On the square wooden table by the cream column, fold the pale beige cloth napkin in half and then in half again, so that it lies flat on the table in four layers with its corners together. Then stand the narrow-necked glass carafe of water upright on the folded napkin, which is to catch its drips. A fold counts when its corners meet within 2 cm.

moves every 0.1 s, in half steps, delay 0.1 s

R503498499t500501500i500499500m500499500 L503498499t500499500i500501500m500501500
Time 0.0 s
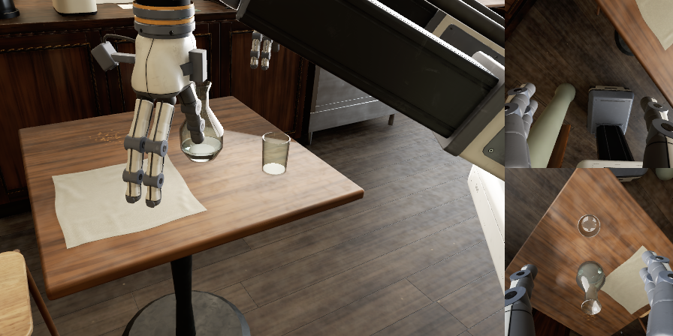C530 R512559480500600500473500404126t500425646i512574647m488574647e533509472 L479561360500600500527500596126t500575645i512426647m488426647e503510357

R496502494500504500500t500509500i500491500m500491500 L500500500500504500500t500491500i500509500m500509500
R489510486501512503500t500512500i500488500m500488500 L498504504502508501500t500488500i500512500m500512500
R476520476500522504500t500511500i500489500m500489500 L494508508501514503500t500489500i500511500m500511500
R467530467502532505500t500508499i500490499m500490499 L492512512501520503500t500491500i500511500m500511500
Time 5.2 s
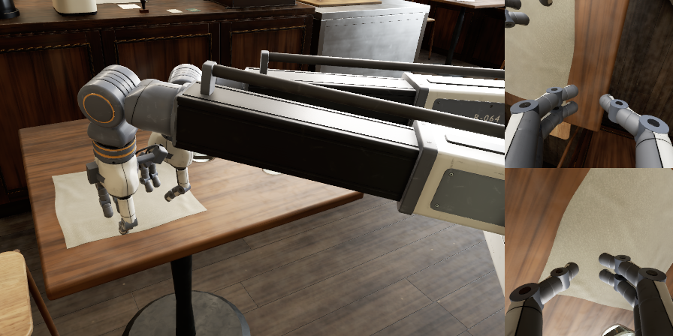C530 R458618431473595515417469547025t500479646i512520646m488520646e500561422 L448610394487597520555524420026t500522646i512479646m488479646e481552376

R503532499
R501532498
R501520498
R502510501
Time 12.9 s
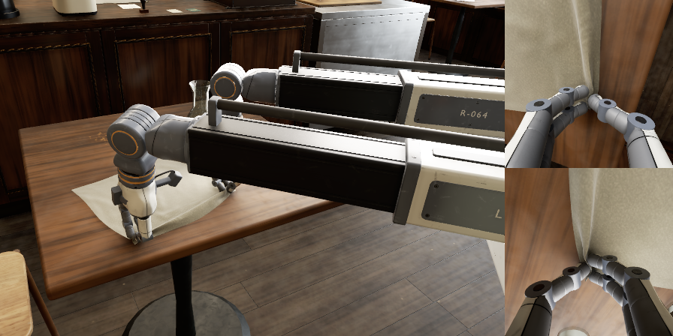C530 R492628451500600500416500554000t500493645i512506647m488506647e516567447 L451628407487597520553524419000t500507644i512492647m488493647e483568387

R502504501t500499500i500494500m500494500 Lt500498501i500506499m500506499
Rt500503499i500497499m500497499 Lt500497501i500507499m500506499
Rt500509496i500493497m500493497 Lt500499499i500505498m500505498
Rt500514494i500491495m500491495 Lt500494497i500508496m500508496
Lt500489495i500512495m500512495
L500504500i500511495
Li500511495m500511495
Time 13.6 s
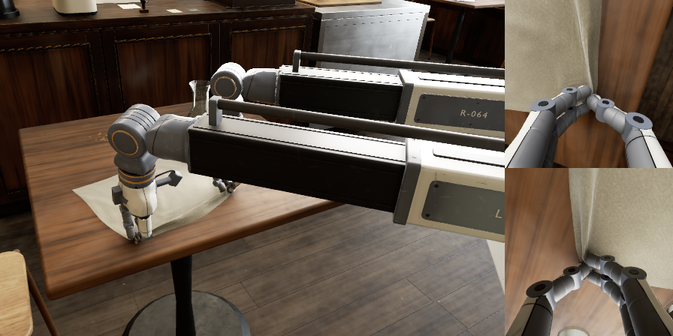C530 R492627451500600500416500554000t500493646i512504647m488505647e517567447 L451628407487597520553524419000t500506645i512495647m488495647e483568387

R501500498 L502500501
R497490497 L503490503
R496476494 L506476507
R496462494 L506462505
R498456495 L507456503
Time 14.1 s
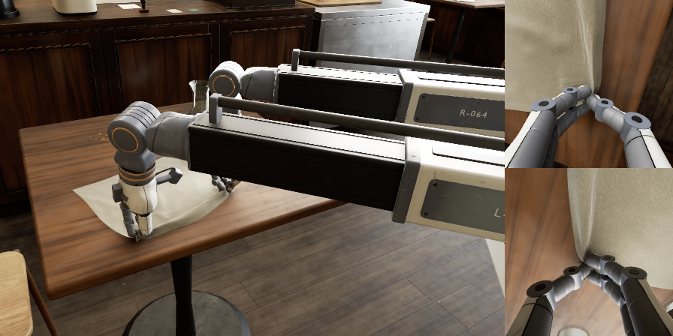C530 R491626450500600500416500554000t500493646i512504647m488505647e516565446 L452627408487597520553524419000t500505645i512495647m488495648e484566388

R499462497 L504462500
R501472498 L502472501
hold
R502494501
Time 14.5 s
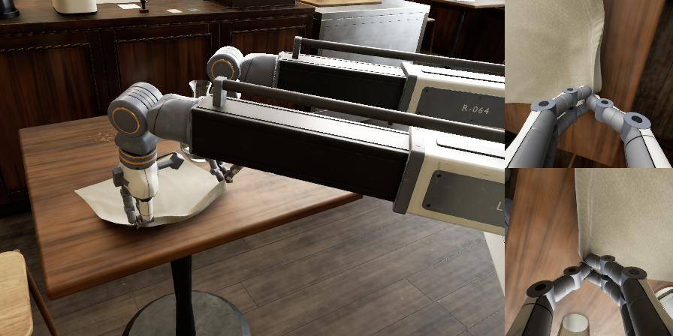C530 R490619449500600500416500554000t500493646i512504647m488505647e515559446 L452620409487597520553524419000t500505645i512495647m488495648e484561388

R502498501
hold
L501496498
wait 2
R501500498
hold
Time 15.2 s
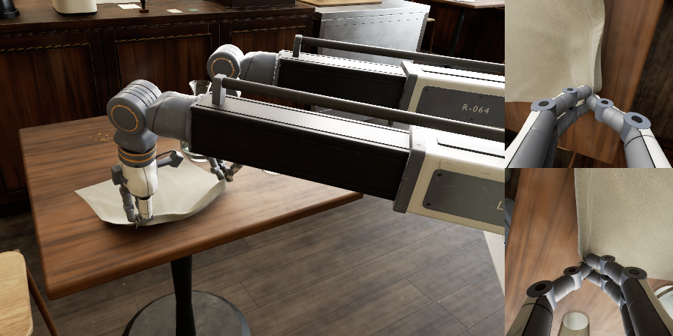C530 R491618449500600500416500554000t500493646i512504647m488505647e516559446 L452619409487597520553524419000t500505645i512495647m488495648e484560388

hold
hold
R511480496499504502500 L505480498499502502500
R519460491500506504500 L512460497497506501500
R530436483501510507500 L520436496497510501500
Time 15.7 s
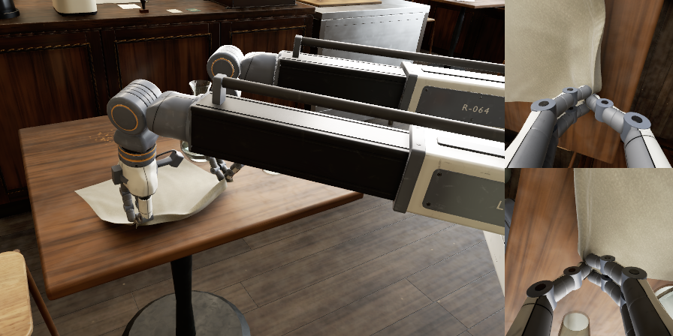C530 R491617449500600500416500555000t500493646i512504647m488505647e516558445 L452618408487597520553524418000t500505645i512495647m488495648e485559388

R536422479501512507500 L523424498497512503500
R540414476501514507500 L524416496495512502500
R540412476501514507500 L526414497495512502500
R540412476501514507500 L526414497495514502500
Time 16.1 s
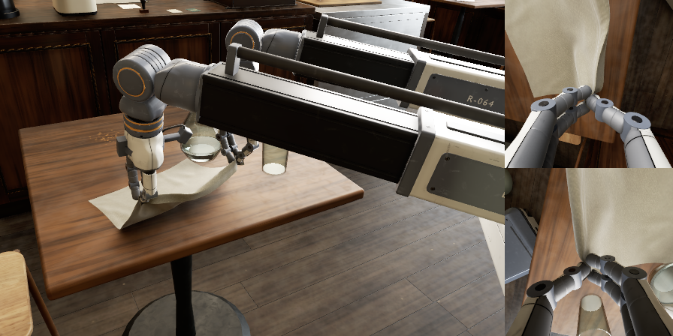C530 R497603445495600501421495561000t500493646i512504647m488505647e525546442 L456604408487597518546522414000t500505645i512495647m488495648e488547388

R541412479501514507500 L526414497495514502500
R541414477502514505500 L526414497494514504500
R540414476502512505500 L524414496494512504500
R540414476501512507500 L526414497495512502500
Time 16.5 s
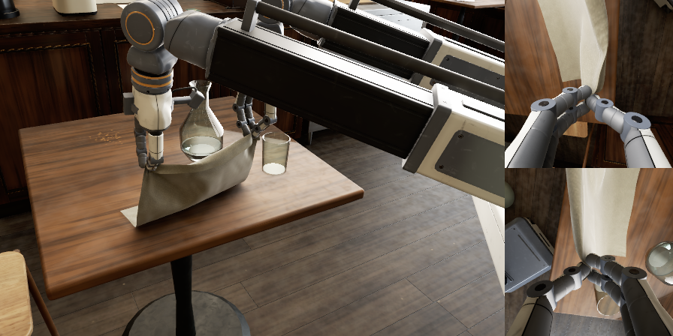C530 R505585441490599503428491569000t500493646i512504647m488505647e536532437 L461587407487598516537520409000t500505645i512495647m488495648e493532389

R540412476501514507500 L526414497495514502500
R541412477501514507500 L526414497497514503500
R538420480501514507500 L522420499497514503500
R524452500500512500500 L513448515495512502500
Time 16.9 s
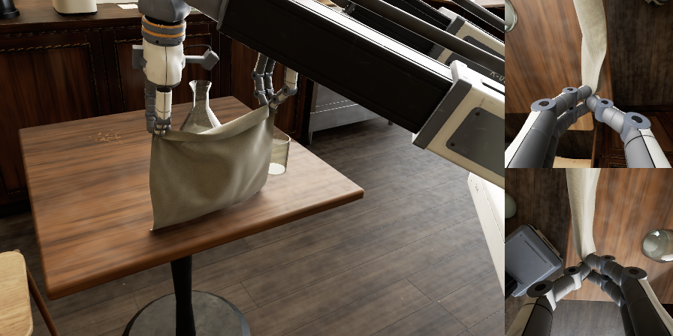C530 R513568436485599505436487575000t500493646i512504647m488505647e545518432 L466569406486598514528517405000t500505645i512495647m488495648e497517389

R506488520501510494500 L499484535497510503500
R485526546501506489500 L482522553502506505500
R472548560501502489500 L472546560506502511500
R464554567500500491500 L467556566509500515500
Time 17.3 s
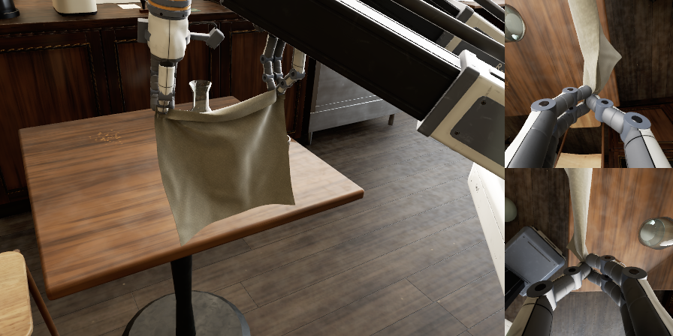C530 R515564439488599506441488580000t500493646i512504647m488505647e545515434 L466565412485598513520516403000t500505645i512495647m488495648e497513395

R463552566499500493500 L464554567511500518500
R464552567499500493500 L464552567513500519500
R464554567501500494500 L468556565512500521500
R466560564 L470560561512500521500
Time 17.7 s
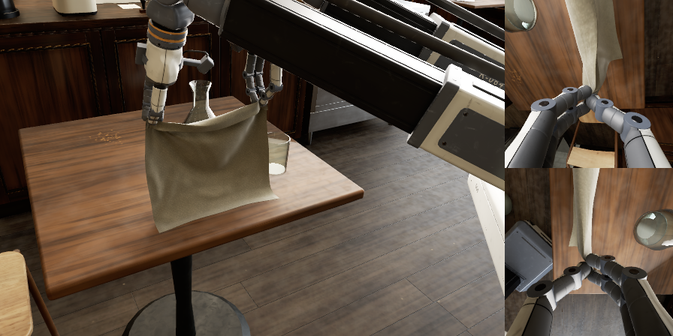C530 R507575453494600505440492580000t500493646i512504647m488505647e534524446 L458576426474594520518525405000t500505645i512495647m488495648e496525403

R469564556 L472564555513500519500
R482572540 L480572539509500513500
R493574519 L492574518505500504500
R510562487 L508562488495500491500
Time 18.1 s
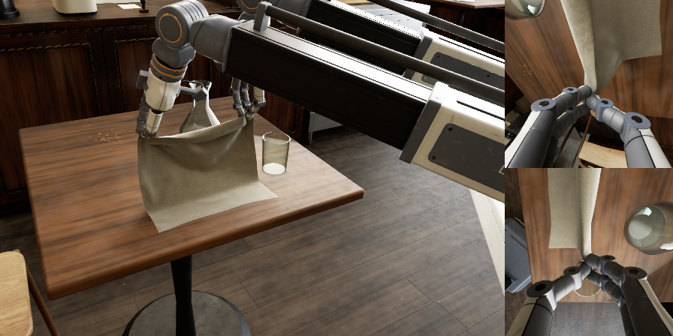C530 R501589465496600506440493580000t500493646i512504647m488505647e527535456 L452590438462589527514534407000t500505645i512496647m488495647e497540409

R521546464500500500500 L521544464491500482500
R525528456 L524528458489500482500
R521516464 L519516465490500484500
R512508479 L510506478493500490500
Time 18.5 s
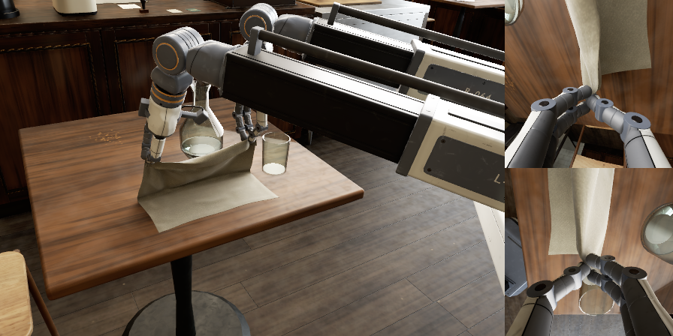C530 R504600460496600506440493580000t500493646i512504647m488505647e531544451 L455601433470593522517528406000t500505645i512496647m488495647e495547408

hold
L503498499
hold
R503496499
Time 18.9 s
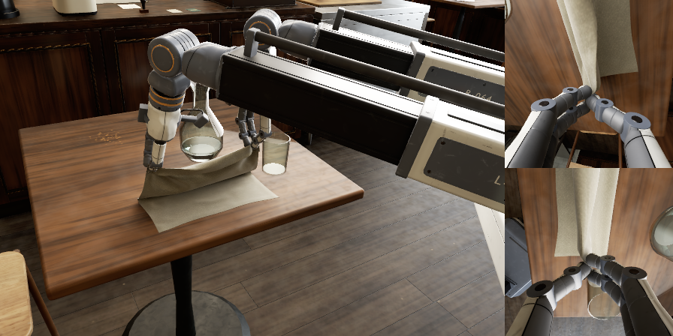C530 R505602458496600506440493580000t500493646i512504647m488505647e532545449 L456603430474595520518525405000t500505645i512496647m488495647e494547407

hold
R503496499
R503494499 L502496501
hold
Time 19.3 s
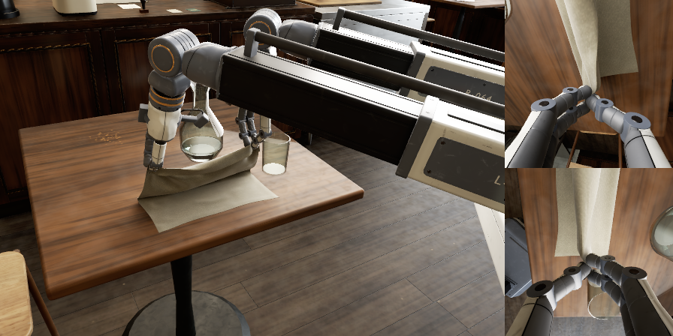C530 R505602458496600506440493580000t500493646i512504647m488505647e532545449 L456603430475595520518525405000t500505645i512496647m488495647e494547407

hold
R503498499 L503498499
hold
R503504497 L503502497
R508512493 L505512494499500497500
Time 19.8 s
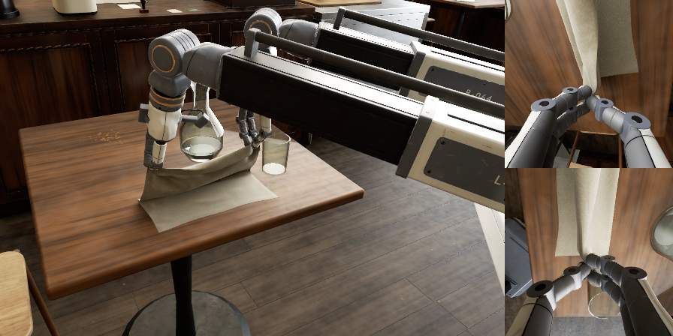C530 R505601457496600506440493580000t500493646i512504647m488505647e532545449 L456603430474595520518525405000t500505645i512496647m488495647e494548407

R513526486 L508526488495502496500
R518538480500502500500 L512538484494502493500
R522546477 L515544478493502490500
R522548473499502502500 L516546474492502488500
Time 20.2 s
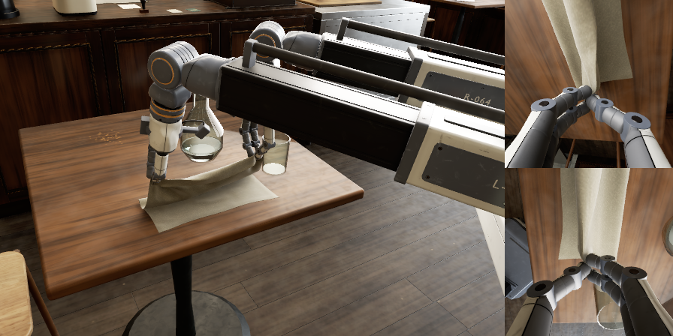C530 R508608454496600506441493580000t500493646i512504647m488505647e534550447 L458609428478596517518521404000t500505645i512496647m488495647e494552406

R521546470 L517548473491500482500
R520546467 L516546470490500480500
R518544471 L516544470492500483500
R515540476 L514540475495500491500
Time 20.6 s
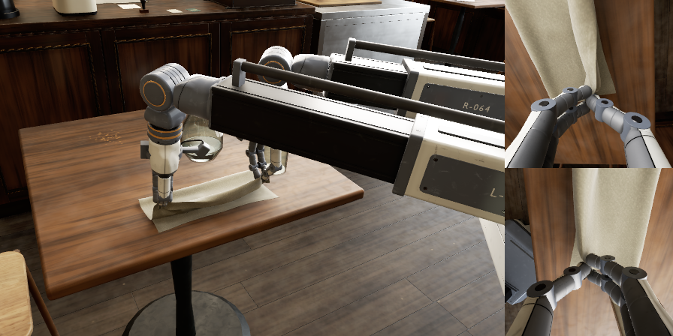C530 R511617449496600505441493581000t500493646i512504647m488505647e539558442 L461619423489599512520514403000t500505645i512496647m488495647e491559405

R513534482 L511532481
R509526486 L509526486
R506516492 L506516492
hold
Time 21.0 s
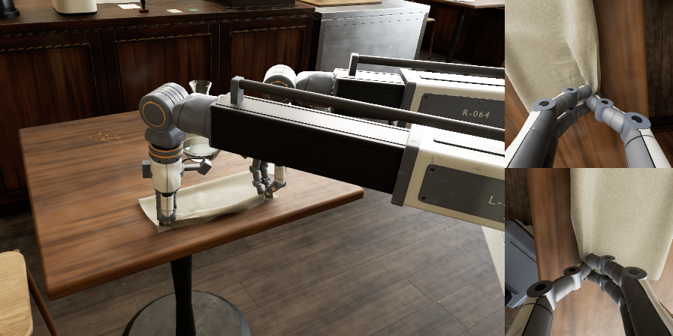C530 R514626445496600505441493581000t500493646i512504647m488505647e541565439 L463627418493599510520511403000t500505645i512496647m488495647e491565402

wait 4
R500498500
hold
hold
hold
R508498502 L503498497
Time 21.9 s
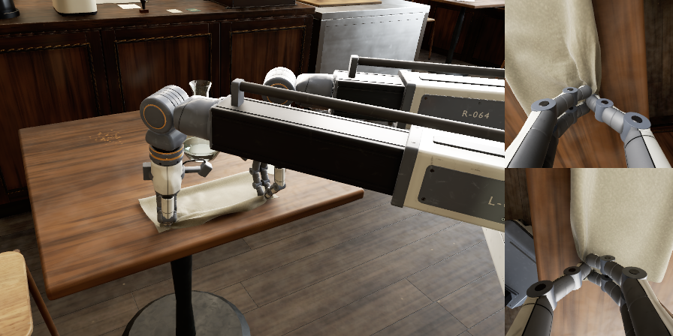C530 R514626445496600505441493581000t500493646i512504647m488505647e541566438 L463627418493599510520511403000t500505645i512496647m488495647e491566402

R513498501 L504500495
R511498501 L504500495
R506498501
hold
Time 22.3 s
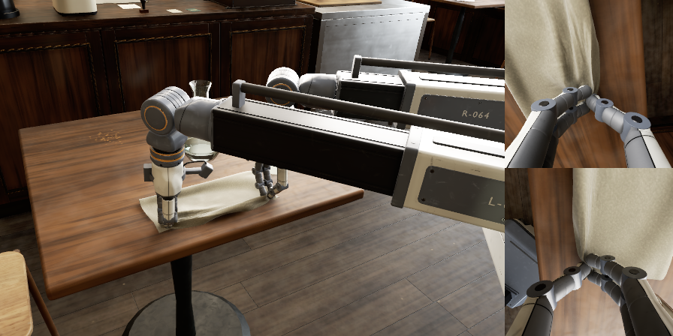C530 R515626445496600505441493581000t500493646i512504647m488505647e543566439 L464628418493599510520511403000t500505645i512496647m488495647e491566401

hold
Lt500490495
Rt500509495i500493496m500493496 Lt500493496i500507496m500508496
Rt500500498i500502498m500502498 Lt500502499i500499498m500499498
Rt500492499i500510499m500509499 Lt500510500i500491499m500491499
Rt500489500i500511500m500511500 Lt500512501i500489500m500489500
Rt500490501i500510501m500510501 Lt500511501i500489500m500489500
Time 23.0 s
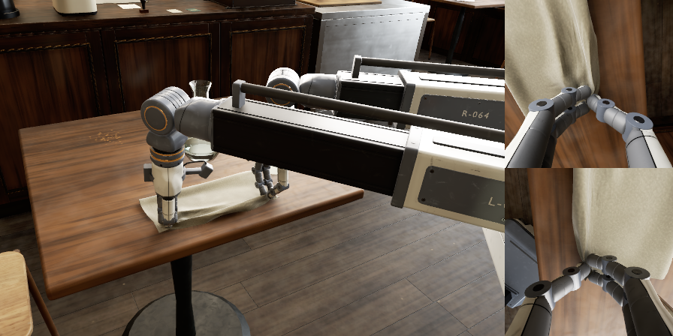C530 R515626445496600505441493581000t500492645i512507646m488507646e543566439 L464628418493599510520511403000t500508644i512494646m488494646e491566401

Lt500505500i500494500m500494500
Ri500502500m500502500 Lt500501500
hold
L501496498
R501496498 L501494498
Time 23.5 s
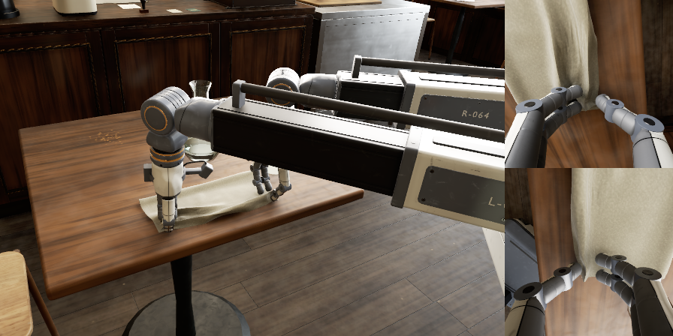C530 R515626445496600505441493581016t500482645i512516646m488516646e543566439 L464628418493599510520511403016t500517645i512484646m488484646e491566401

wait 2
R502496501
hold
Rt500498500i500502500m500502500 Lt500502500i500498500m500498500
R500488500500506500500t500493500i500508500m500508500 L502486501499510502500t500508500i500492500m500492500
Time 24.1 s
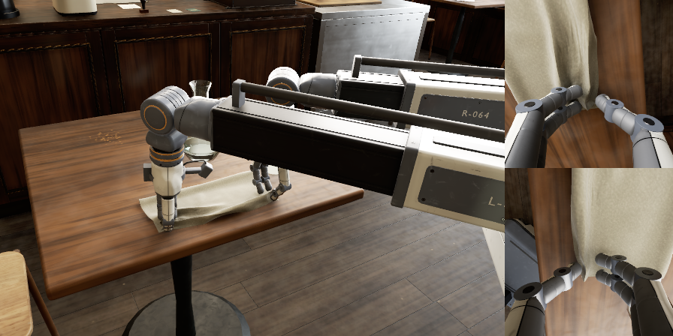C530 R515626445496600505441493581017t500482646i512516646m488516646e543566439 L464627417493599510520511403016t500517645i512484646m488484646e491566401

R500472500500512500500t500493500 L502472501497526501500
R491456500500522500500 L504456500493544501500
R481448502497532501500 L507444499490558502500
R471454506497546501500 L511450501493560501500
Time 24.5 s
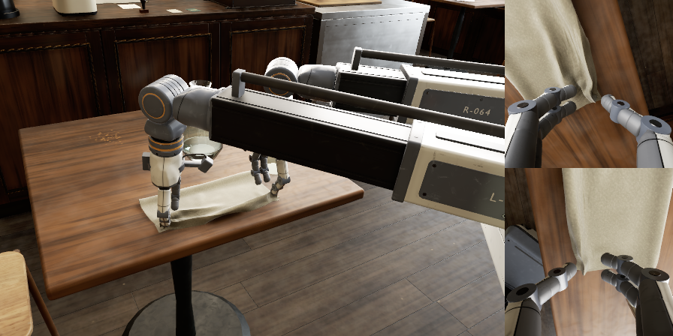C530 R514620445496600506451493587031t500476646i512523646m488523646e542562439 L464621417494599508498508400031t500524645i512477646m488476646e491562402

R466468506497560501500 L511464501494552499500
R457480507497570503500 L513480501494546499500
R449488510495572502500 L515484500496544500500
R442492511495574502500 L518488499496542500500
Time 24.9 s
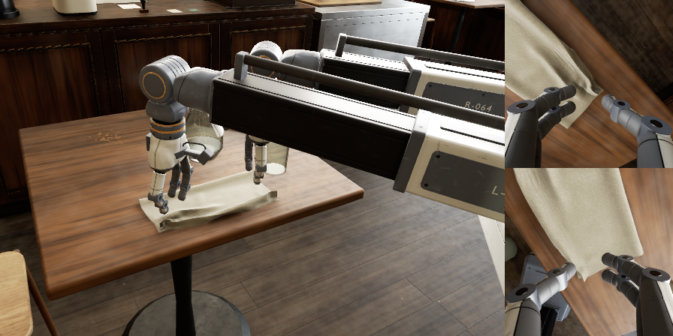C530 R506614447497600504492496600032t500475646i512524646m488524646e534556440 L466615418496600505462503408032t500525645i512476646m488476646e491556403

R438494511496574500500 L516488499496542500500
R439496509497572501500 L515490500496542500500
R440496510497572501500 L518490499496542498500
R443494509497572501500 L518490499495542497500
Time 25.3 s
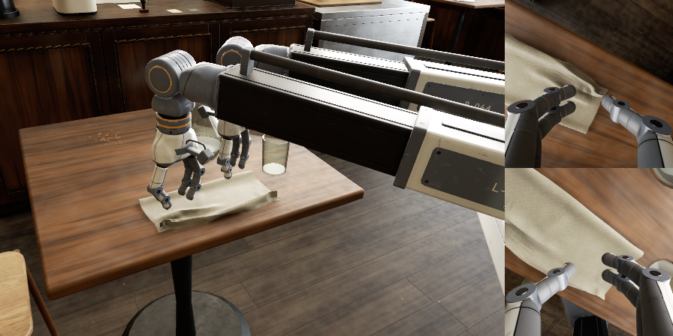C530 R493614449499600502543498590032t500475646i512524646m488524646e520555444 L469614418498600503436501423032t500525645i512476646m488476646e493554404

R447494511497572501500 L516490499496542498500
R456494508497566501500 L513492501496540498500
R469496505498556499500 L511494501496534498500
R474496503500538500500 L509494500498522499500
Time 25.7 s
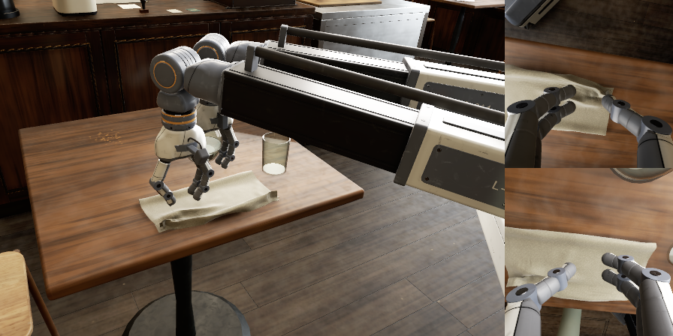C530 R482613451500600500580500560032t500475646i512524646m488524646e508554447 L472612418500600501416500445032t500525645i512476646m488476646e495553405

R473496505500520500500 L509494500500512500500
R479494503499508502500 L507494499
hold
hold
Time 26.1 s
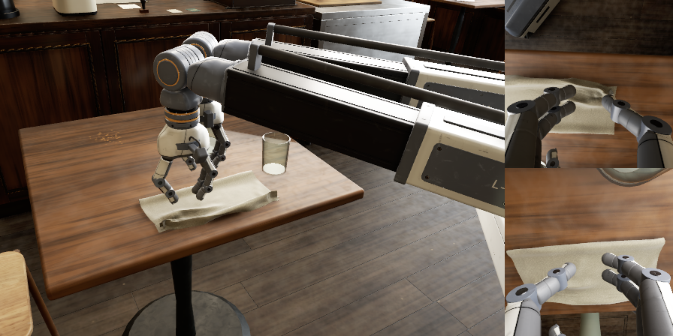C530 R478613452500600500588500548032t500475646i512524646m488524646e503554448 L473612418500600500412500452032t500525645i512476646m488476646e496552406

hold
L493514501499500502500
L483534503498500504500
L478548505497500503500
L479548503497500503500
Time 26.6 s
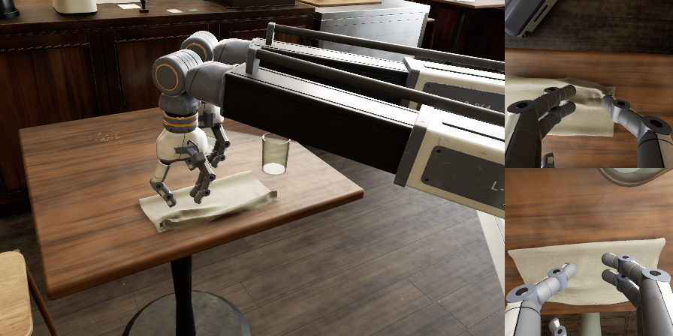C530 R478613452500600500588500548032t500475646i512524646m488524646e503554448 L472615418499600500412499452032t500525645i512476646m488476646e495555406

L483544503498500504500
L489538504
L496530505
L499522502
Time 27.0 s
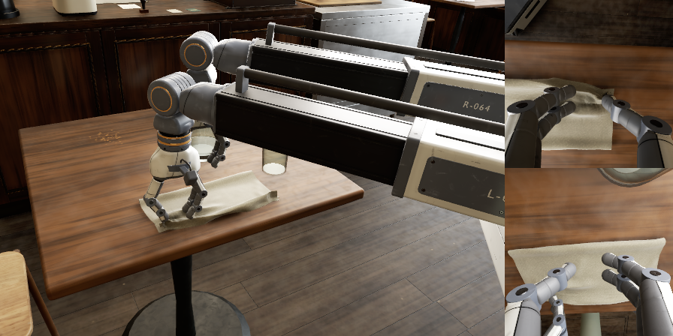C530 R477613452500600500588500548032t500475646i512524646m488524646e503554448 L468625419497600498412497452032t500525645i512476646m488476646e492564408

L502510501
L502502501i500499501
L503482499
L503464497
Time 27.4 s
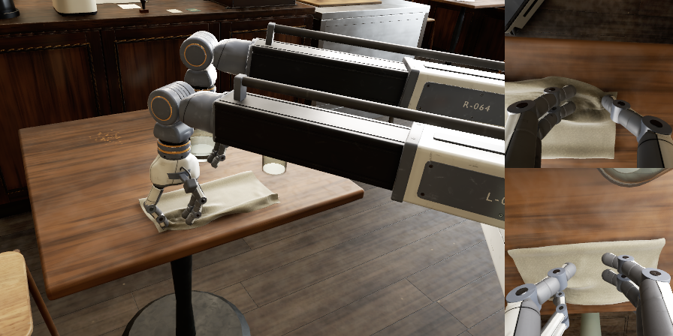C530 R477613452500600500588500548032t500475646i512524646m488524646e503554448 L468628419497600498412496452032t500525645i512476646m488476646e492566409

L512448492502500496500
L521442492503500495500
L523452493503500495500
L516466499
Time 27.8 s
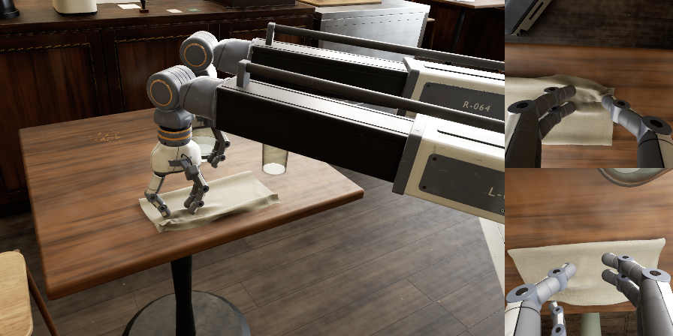C530 R477613452500600500588500548032t500475646i512524646m488524646e503554448 L470619418499600499412499452032t500525645i512476647m488476646e493559407

L509484500
hold
hold
hold
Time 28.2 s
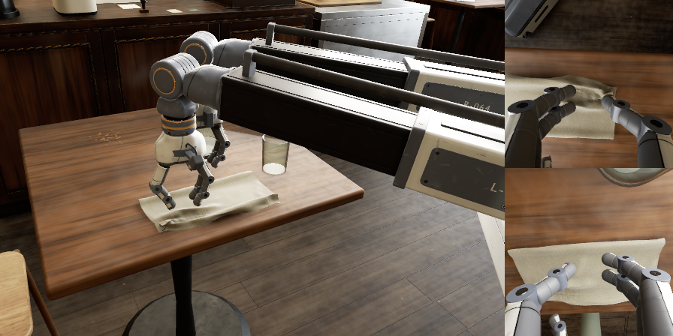C530 R477613452500600500588500548032t500475646i512524646m488524646e503554448 L472615418500600500412500452032t500525645i512476647m488476646e494555407

R502508501
R502528501
R502546501
R503554499
R503554499
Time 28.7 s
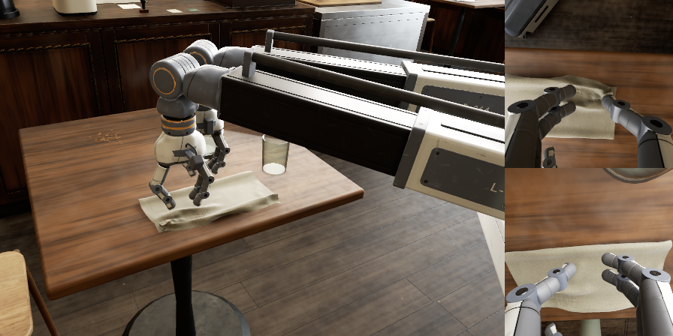C530 R477618452500600500588500548032t500475646i512524646m488524646e503559448 L472615418500600500412500452032t500525645i512476647m488476646e494556407

R503544499
R503530499
R500514500
R500510500
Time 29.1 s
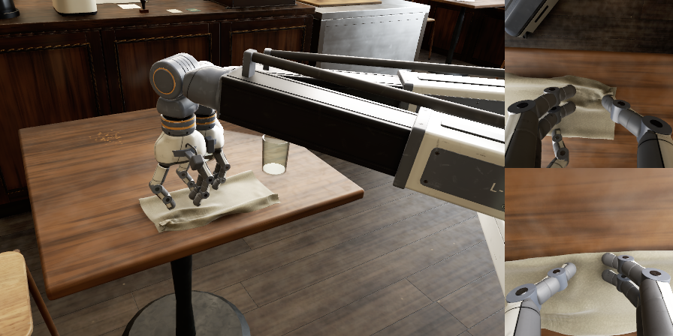C530 R478627452500600500588500548031t500475645i512524646m488524646e503567448 L472615418500600500412500452032t500525645i512476647m488476646e494555407

R500506500 L500498500
Ri500500501m500500501
R502504501
Rt500499501
hold
R500502500
Rt500499501
Rt500498500
hold
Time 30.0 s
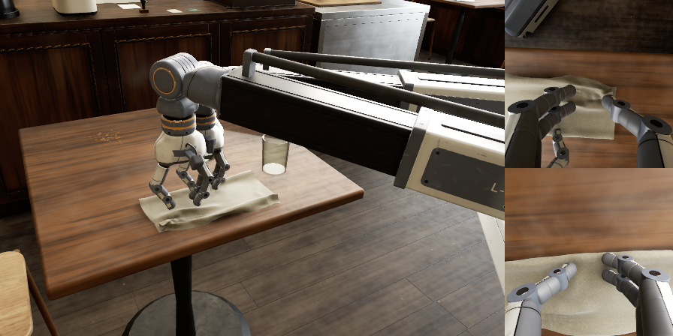C530 R478627452500600500588500548032t500475646i512524647m488524647e503567448 L472615418500600500412500452032t500525645i512476647m488476646e494556407

hold
Rt500505500i500495500m500495500
Rt500505500
Rt500505500i500495500m500495500
R503504499t500505500i500495500m500495500
Rt500505500i500495500m500495500
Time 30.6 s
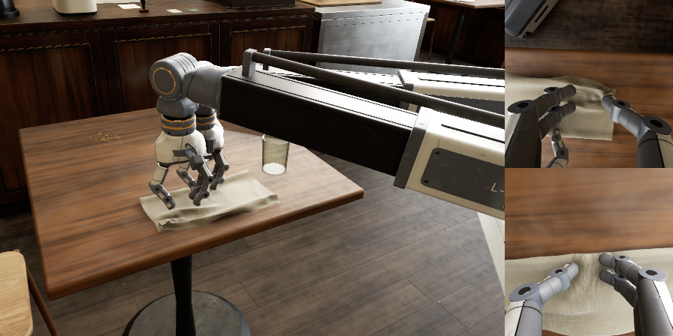C530 R477627452500600500588500548024t500479645i512520647m488520647e503567448 L472615418500600500412500452032t500525645i512476647m488476646e494555407

R503502499t500505500i500495500m500495500
Rt500505500i500495500m500495500
Rt500505500i500495500m500495500
Rt500504500i500496500m500496500
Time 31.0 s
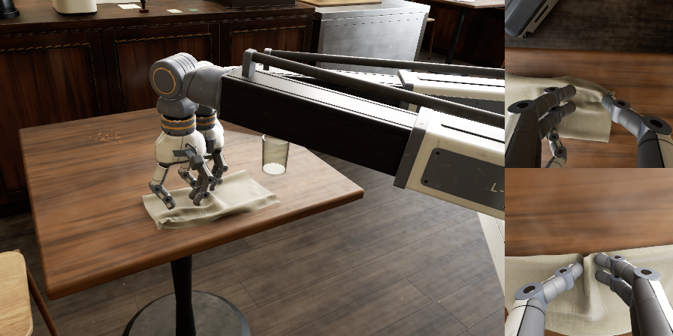C530 R478627452500600500588500548013t500484645i512514646m488515646e503567448 L472615418500600500412500452032t500525645i512476647m488476646e494555407

Rt500504500i500496500m500496500
R502504501t500504500i500496500m500496500
Rt500504500i500496500m500496500
R503502499t500504500i500496500m500496500
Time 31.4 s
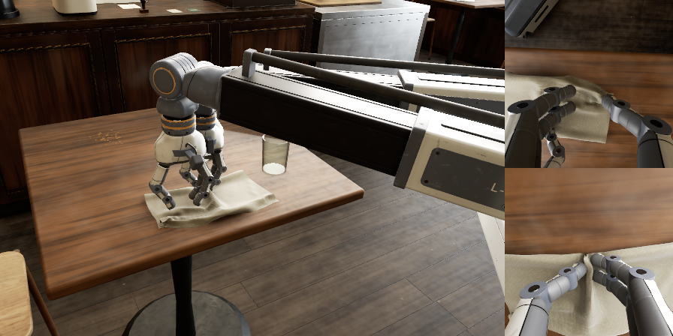C530 R478628452500600500588500548004t500489645i512509646m488510646e503567448 L472615418500600500412500452032t500525645i512476647m488476646e494555407

Rt500504500i500496500m500496500
Rt500504500i500495500m500496500
Rt500499500i500495500m500495500
Ri500494500m500495500
Ri500499500m500494500
